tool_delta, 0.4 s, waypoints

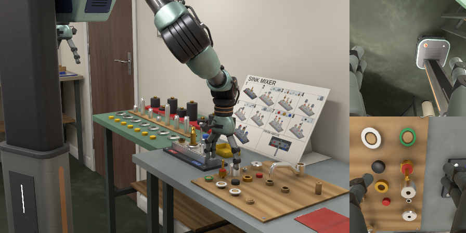R 153 468 1318, 0 100 0, -56 0 83, 107, tips 0 -63 146, 12 61 147, -12 61 147. L -474 209 1869, 0 100 0, 87 0 -50, 126, tips 0 75 145, 12 -74 147, -12 -74 147. Base. Camera 531, 0 24 97, 100 0 0

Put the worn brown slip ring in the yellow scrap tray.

R487563451500500474472t500511499i500481497m500482498 L500500500500500500500 B500500500
